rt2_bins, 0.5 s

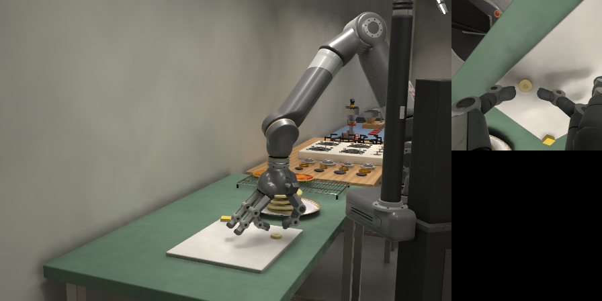R 102 413 41, 0 2 -100, -4 100 2, 38, tips 0 -32 158, 30 125 157, 0 29 161, -30 125 157. Base. Camera -1219 970 510, 94 -29 -17, -29 -96 1

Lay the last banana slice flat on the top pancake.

0 128 127 117 128 128 128 191 128 128 128 128 128 128 128 128 128 128 128 128 128 128 128
